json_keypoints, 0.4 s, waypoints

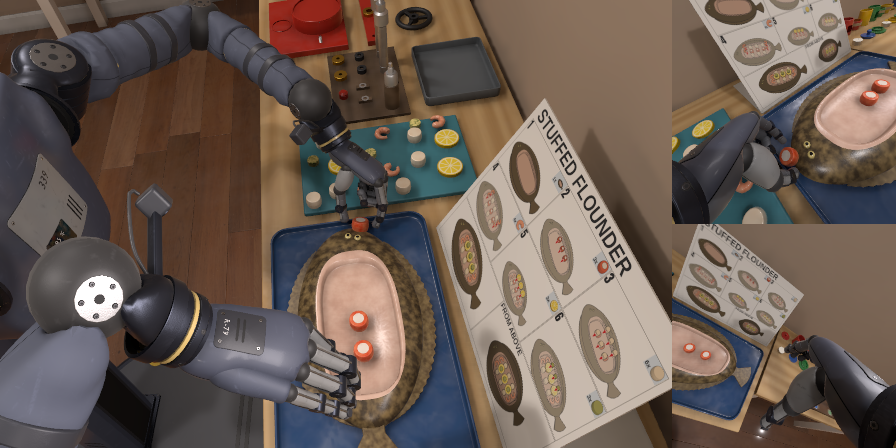R 458 -259 310, 0 0 -100, 100 0 0, 96, tips 15 -12 123, 21 106 124, 4 106 125, -13 107 122, -28 104 102. L 519 153 33, -15 -42 -90, -96 27 3, 26, tips 15 -18 124, 15 -75 126, 6 -44 74, -10 -40 66, -21 -39 60. Base. Camera 565 -485 824, -9 62 -78, 99 0 -11
{"right": {"points": [458.1, -259.1, 430.2, 400.1, -259.0, 310.3, 516.1, -259.0, 310.2], "thumb": [14.9, -12.0, 123.1], "index": [21.1, 105.6, 124.2], "middle": [3.9, 106.3, 125.3], "ring": [-12.5, 106.7, 121.6], "little": [-28.1, 104.3, 102.2]}, "left": {"points": [536.5, 203.4, 140.2, 496.4, 159.7, 33.3, 540.9, 147.1, 31.8], "thumb": [14.9, -18.2, 124.5], "index": [14.8, -75.4, 125.7], "middle": [6.3, -43.6, 74.1], "ring": [-9.8, -40.0, 66.2], "little": [-21.1, -38.6, 59.6]}, "base": [0.0, 0.0, 0.000]}

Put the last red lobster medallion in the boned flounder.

{"right": {"points": [458.1, -259.3, 430.2, 400.0, -259.2, 310.2, 516.0, -259.2, 310.1]}, "left": {"points": [536.4, 204.2, 133.8, 496.6, 159.6, 27.2, 541.0, 147.0, 25.9], "thumb": [14.9, -18.1, 124.5], "index": [14.6, -75.4, 125.7], "middle": [6.2, -44.0, 74.6], "ring": [-10.0, -40.4, 66.5], "little": [-20.8, -38.6, 59.7]}}
